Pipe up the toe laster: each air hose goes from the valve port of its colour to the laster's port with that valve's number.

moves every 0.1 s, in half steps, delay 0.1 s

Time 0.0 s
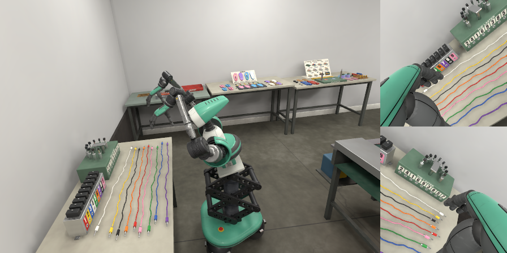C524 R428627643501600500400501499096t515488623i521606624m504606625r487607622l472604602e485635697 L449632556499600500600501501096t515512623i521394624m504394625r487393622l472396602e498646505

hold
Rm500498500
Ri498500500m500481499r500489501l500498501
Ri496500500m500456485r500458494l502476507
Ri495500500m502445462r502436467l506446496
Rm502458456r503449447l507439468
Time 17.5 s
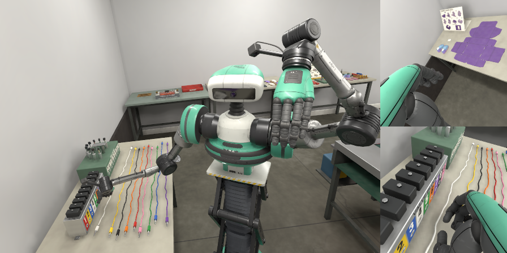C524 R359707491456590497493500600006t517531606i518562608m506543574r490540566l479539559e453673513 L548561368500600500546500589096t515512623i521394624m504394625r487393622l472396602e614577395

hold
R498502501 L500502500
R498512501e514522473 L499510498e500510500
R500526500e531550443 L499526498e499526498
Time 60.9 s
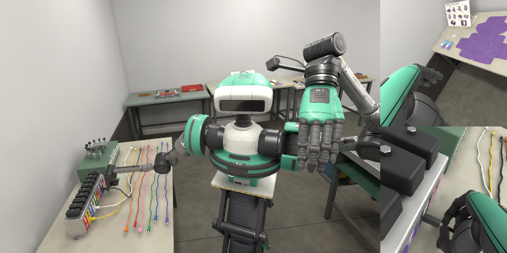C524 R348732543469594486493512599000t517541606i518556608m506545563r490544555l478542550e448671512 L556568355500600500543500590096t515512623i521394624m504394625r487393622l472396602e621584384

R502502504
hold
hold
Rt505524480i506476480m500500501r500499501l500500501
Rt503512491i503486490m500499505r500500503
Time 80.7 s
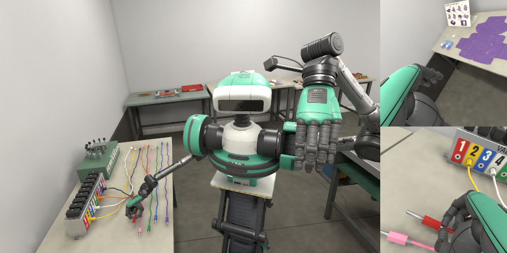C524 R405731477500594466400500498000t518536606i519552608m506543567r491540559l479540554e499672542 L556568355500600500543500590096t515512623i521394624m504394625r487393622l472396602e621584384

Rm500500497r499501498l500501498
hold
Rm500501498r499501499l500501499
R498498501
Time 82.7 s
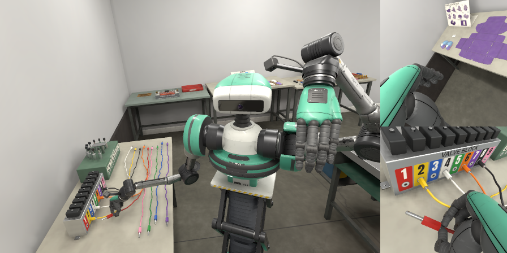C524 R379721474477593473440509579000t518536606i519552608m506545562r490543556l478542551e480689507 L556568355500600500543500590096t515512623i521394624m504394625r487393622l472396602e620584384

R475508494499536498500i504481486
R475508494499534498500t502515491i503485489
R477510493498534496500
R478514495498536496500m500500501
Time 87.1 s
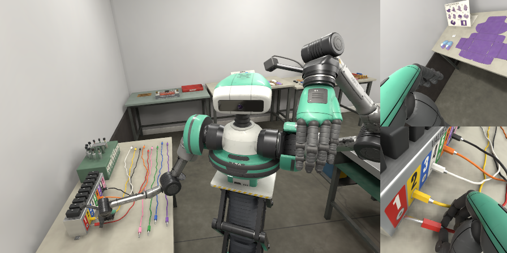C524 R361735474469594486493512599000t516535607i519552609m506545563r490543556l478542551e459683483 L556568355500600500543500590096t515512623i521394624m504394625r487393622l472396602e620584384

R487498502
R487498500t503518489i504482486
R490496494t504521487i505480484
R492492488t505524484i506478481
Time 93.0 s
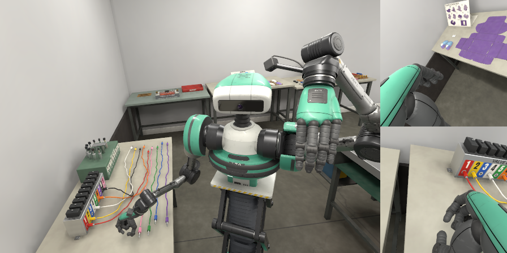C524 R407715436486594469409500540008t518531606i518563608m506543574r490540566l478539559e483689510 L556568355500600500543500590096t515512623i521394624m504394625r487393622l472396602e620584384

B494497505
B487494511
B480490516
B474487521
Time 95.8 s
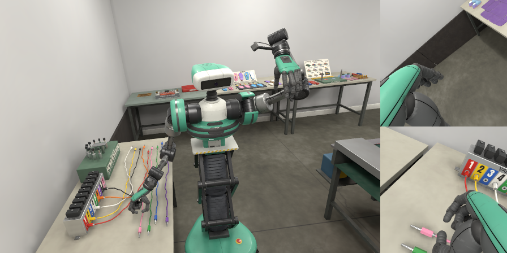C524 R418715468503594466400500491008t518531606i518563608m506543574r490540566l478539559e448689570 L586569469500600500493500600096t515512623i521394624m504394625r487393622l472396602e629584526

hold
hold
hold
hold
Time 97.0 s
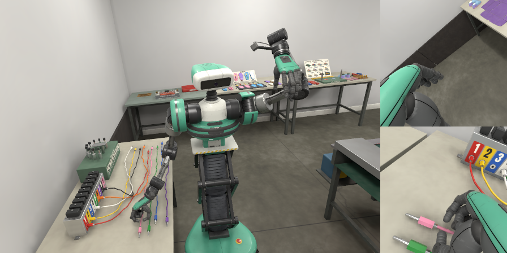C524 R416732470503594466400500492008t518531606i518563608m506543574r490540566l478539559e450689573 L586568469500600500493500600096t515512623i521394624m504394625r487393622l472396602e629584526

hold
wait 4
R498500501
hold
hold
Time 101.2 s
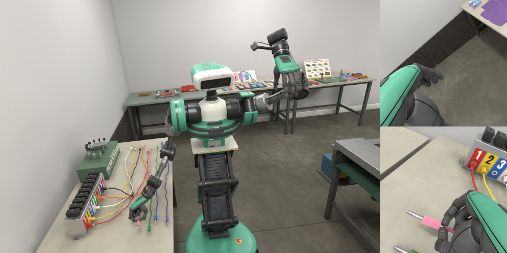C524 R413728467503594466401500490000t518537606i519554608m507545562r490542556l478542551e448689571 L586568469500600500493500600096t515512623i521394624m504394625r487393622l472396602e629584526

R475454503499520498500
R466440512498528496500
R457432521499534498500t502516491i504485490e495502476
R454434533499536498500
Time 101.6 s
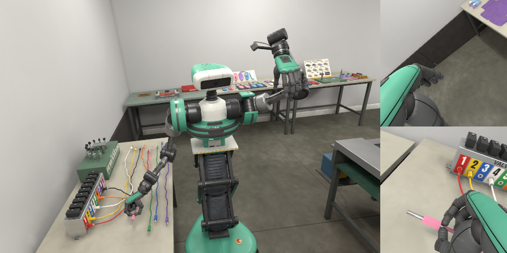C524 R406716470498593465400501509000t518537606i519554608m507545562r490543556l478542550e448690567 L586568469500600500493500600096t515512623i521394624m504394625r487393622l472396602e629584526

R454442542499536498500t502519489i504482488
R454452553498536496500t503521486i505480485
R453460560499536498500t503524484i505478483
R457470567499538498500t504526481i506476480
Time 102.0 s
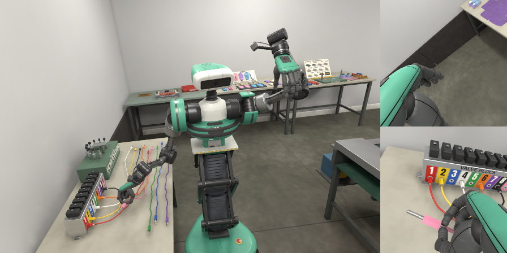C524 R395705481490593465407504536000t518537606i519554608m507545562r490543556l478542550e448690565 L586568469500600500493500600096t515512623i521394624m504394625r487393622l472396602e629584526

R458478574499538498500t504528478i506474477e502500508
R457486578499536498500e501500515
R457492582499536498500t504526480i506475479r500501499e506500517
R458500584498536496500t503524483i505477482e510500517
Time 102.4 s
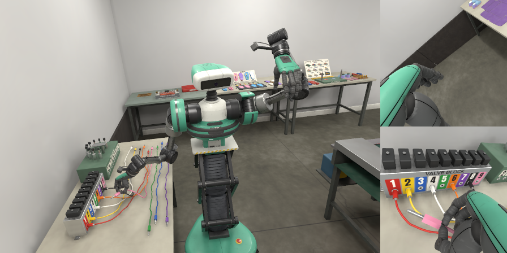C524 R386702498482593467420506560000t518538606i519554608m507545562r490543556l478542550e450690568 L586568469500600500493500600096t515512623i521394624m504394625r487393622l472396602e629584526

R460504588498536496500t503520486i505480485e512500516
R463512589501538497500t502519487i504481486e513500518
R464516588501538497500t502516491i504484490e514500515
R464522586499536498500t502518488i504482487e513500514
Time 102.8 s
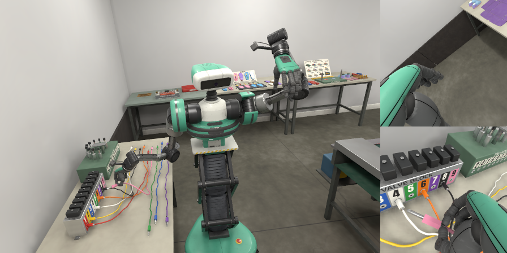C524 R377704517476593472440509580000t518538606i519554608m507545562r490544555l478542550e453690572 L586568469500600500493500600096t515512623i521394624m504394625r487393622l472396602e629584526

R465528585499536498500t502516490i504484489e512500512
R466532583499536498500e510500506
R466534578499536498500e505500502
R470540572499536498500t502519488i504482487e501502497
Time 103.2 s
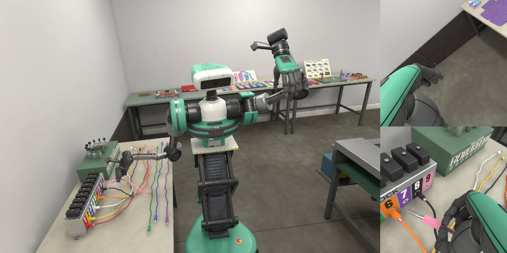C524 R369711535471593478464511593000t518537607i519554608m507545562r490544555l478542550e455690573 L586568469500600500493500600096t515512623i521394624m504394625r487393622l472396602e629584526

R470542567499538498500t503521485i505479484e498502492
R471546560499536498500t503524483i505477482e494500487
R472550553499532498500t503521485i505479484e489500487
R472562549501520497500t503524483i505477482
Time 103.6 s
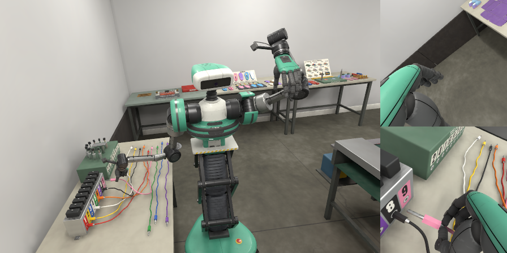C524 R362721549468593485490512599000t518538606i519554608m507545562r490544555l478542550e454691571 L586568469500600500493500600096t515512623i521394624m504394625r487393622l472396602e629584526

R472568540t504526480i506475479
R478554524501500502500t505528478i507474477
R487534511
R495516503
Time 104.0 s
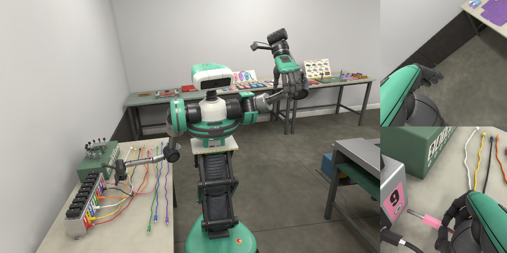C524 R358733555468594486493512599000t518538606i519554608m507545562r490544555l478542550e453691571 L586568469500600500493500600096t515512623i521394624m504394625r487393622l472396602e629584526

Rt504527479i506475478
Rt503523483i505477482m500501499
Rt502519487i504481486m500501498r499501498l500501499
R497500499t502515491i503484490
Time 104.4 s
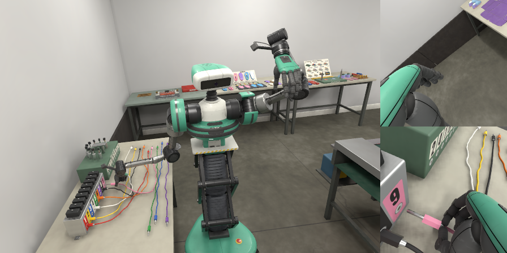C524 R357734555467594487493512599000t518538606i519554608m507546561r490544555l478542550e453691571 L586568469500600500493500600096t515512623i521394624m504394625r487393622l472396602e629584526

R489500496i503485491m499500500r500500499
R481498493t502515491m500500501r500500501l500499501
R480498496
R484498499
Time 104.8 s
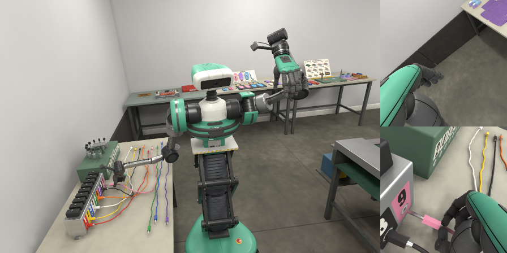C524 R354734554467594487493512599000t518537607i519554609m506546561r490544555l477542550e450690570 L586568469500600500493500600096t515512623i521394624m504394625r487393622l472396602e629584526

R487496500
R488492499
R491494500
hold
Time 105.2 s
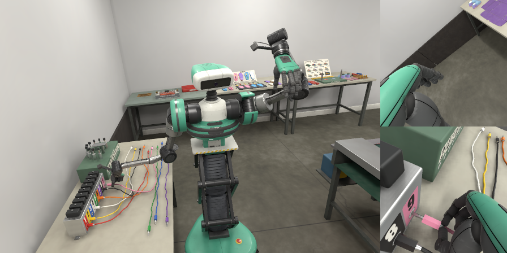C524 R352733554467594487493512599000t518537607i519554609m507546561r490544555l477542550e448689569 L586568469500600500493500600096t515512623i521394624m504394625r487393622l472396602e629584526

hold
R488498499t502518489i504483488m500499501r500499500l501500501
R479498499l501500500
R471496496
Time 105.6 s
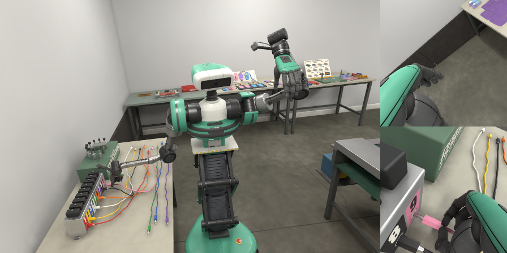C524 R350732554467594487493512599000t518537607i519554609m507545562r490543556l478542551e446689568 L587568469500600500493500600096t515512623i521394624m504394625r487393622l472396602e629584526

R469494495t503521486i505480485e471490496
R471492496t504523484i505478483
R469492495t505525481i506476480
R473496495t505527478i507474477
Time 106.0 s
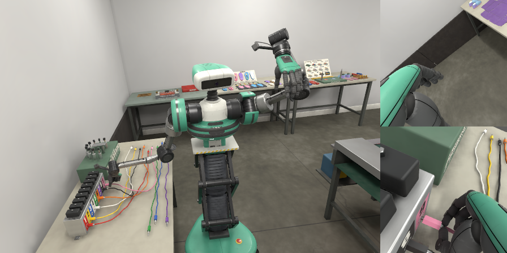C524 R347732554468594487493512599000t517538607i519554609m507545562r490543556l478542550e443688568 L587568469500600500493500600096t515512623i521394624m504394625r487393622l472396602e629584526

R479496497t505528477i507473476
R488498497
R493500499
R500502500
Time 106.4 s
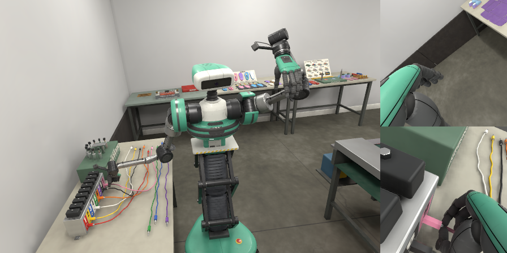C524 R346732554467594487493512599000t517538606i519554608m507545562r490543556l478542550e442688568 L587568469500600500493500600096t515512623i521394624m504394625r487393622l472396602e629584526

R504502500
R504502500
hold
hold
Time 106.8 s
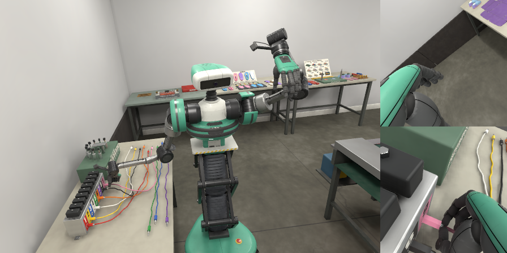C524 R347732554467593487493512599000t517538606i519554608m507545562r490543556l478542550e443688568 L586568469500600500493500600096t515512623i521394624m504394625r487393622l472396602e629584526

Rt504525480i506475479m500500501r500500501l500500501
Rt502514490i503487490m500499505r500500503l501498502
Rt501499499i500502498m500499506r500498507l501497505
Rt500493501i499508499m500498508r500497508l501498508
Rt500492502i499509500m500500505r500498506
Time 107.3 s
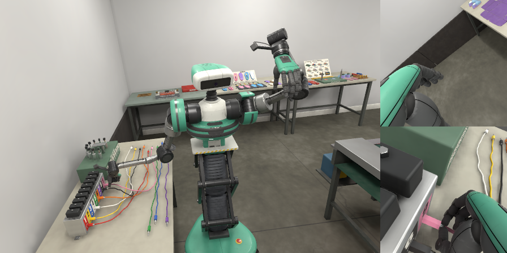C524 R347733554467594486493512599000t518537606i519556608m507544567r490542560l479539554e443688568 L586568469500600500493500600096t515512623i521394624m504394625r487393622l472396602e629584526

Rt500493501i499508500r500499503l500500504
Rt500497500i500503501m500500502r500500502
Ri500499500m499500503
R504488498
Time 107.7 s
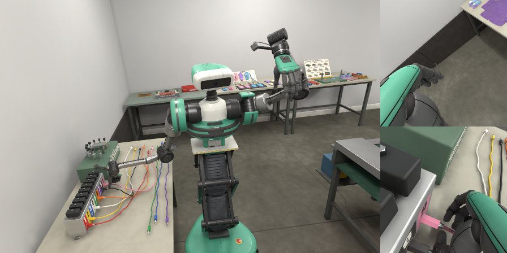C524 R347733554467594486493512599008t518531607i518564608m507543572r490540565l478539559e444688568 L586568469500600500493500600096t515512623i521394624m504394625r487393622l472396602e629584526

R511470495
R522454485500492500500t499500500
R534448473501476502500t500501500
R547450460502462504500e538504537
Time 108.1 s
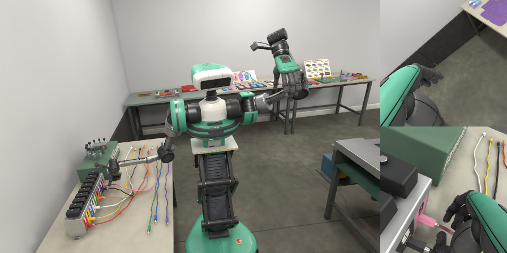C524 R350725551468593485488512599008t517530607i518563608m506543574r490540566l478539559e447689570 L586568469500600500493500600096t515512623i521394624m504394625r487393622l472396602e629584526

R558458446502452504500e544502545
R568468434504448503500
R578476423504448503500
R583482414502450504500e543498530
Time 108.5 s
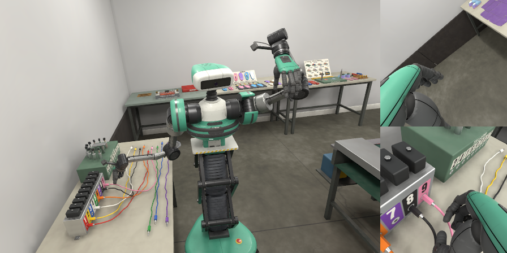C524 R364717539472593477454508588007t518531607i518563608m506543574r490540566l478539559e457690579 L586568469500600500493500600096t515512623i521394624m504394625r487393622l472396602e629584526

R586488410502452504500e513486547
R587494409501454502500e475472563
R587500409501456502500e441462562
R588506411501460502500e424462541
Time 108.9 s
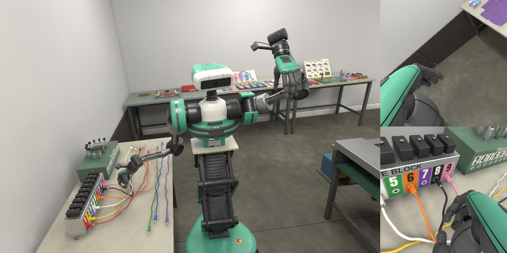C524 R384715519479593469426505567007t518531607i518563608m506543574r490540566l478539559e454684590 L586568469500600500493500600096t515512623i521394624m504394625r487393622l472396602e629584526

R588512411503460501500e444480509
R588516411503460501500e470498483
R587518409501460502500e482508471
R586524410501458502500e484510466
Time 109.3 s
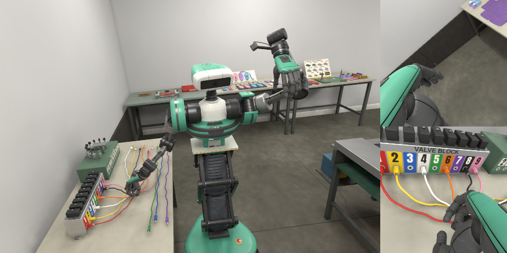C524 R404717500487593466409503542007t518531607i518563608m506543574r490540566l478539559e445683588 L586568469500600500493500600096t515512623i521394624m504394625r487393622l472396602e629584526

R584530411501454502500e482510462
R577536419501452502500e482506467
R565544431501452502500e479500475
R546546452501460502500
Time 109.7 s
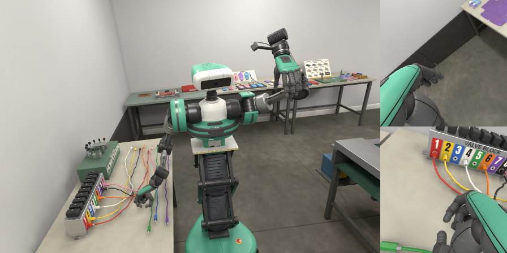C524 R422725481497594465400501509007t518531607i518563608m506543574r490540566l478539559e441684580 L586568469500600500493500600096t515512623i521394624m504394625r487393622l472396602e629584526

R525542473501478502500
R510530489
hold
hold
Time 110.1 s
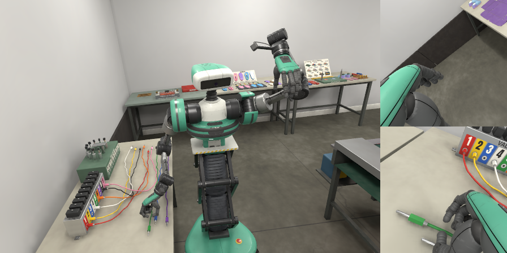C524 R428732476501594466400500495007t518531607i518563608m506543574r490540566l478539559e441685579 L586568469500600500493500600096t515512623i521394624m504394625r487393622l472396602e629584526

R498500501
hold
hold
R494504483
R491510467
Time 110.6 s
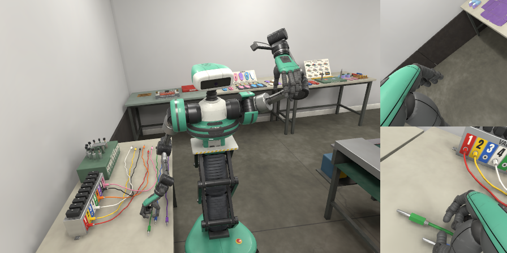C524 R427733475501594466400500495007t518531607i518563608m506543574r490540566l478539559e441685577 L586568469500600500493500600096t515512623i521394624m504394625r487393622l472396602e629584526

R492526464
R494538474
R496534487
R498522496
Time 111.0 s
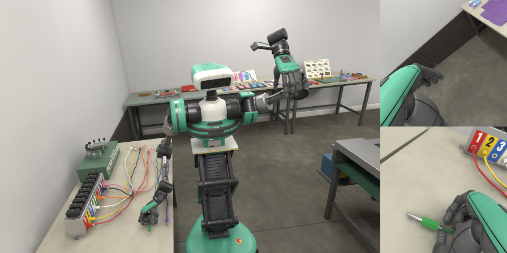C524 R425739469501594466400500495007t518531607i518563608m506543574r490540566l478539559e442687572 L586568469500600500493500600096t515512623i521394624m504394625r487393622l472396602e629584526

R501512502
R502510504502500499500
Rt497499500
Rt497499500
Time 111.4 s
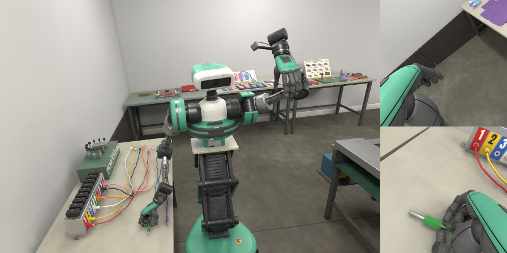C524 R425740469502594466400500495006t519532606i518562607m506543574r490540566l478539559e443687571 L586568469500600500493500600096t515512623i521394624m504394625r487393622l472396602e629584526

Rt498502500i500498500
Rt498504501i500496501
Rt499504501
Ri500496501
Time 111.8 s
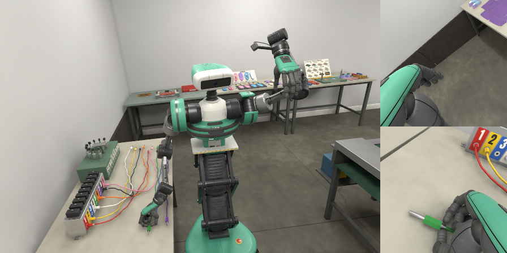C524 R426740469502594466400500495002t518534606i518560608m506543574r490540566l478539559e443687571 L586568469500600500493500600096t515512623i521394624m504394625r487393622l472396602e629584526

Rt499502500i500495500
hold
Rt500502500i501495500
Rt500503498i501495498
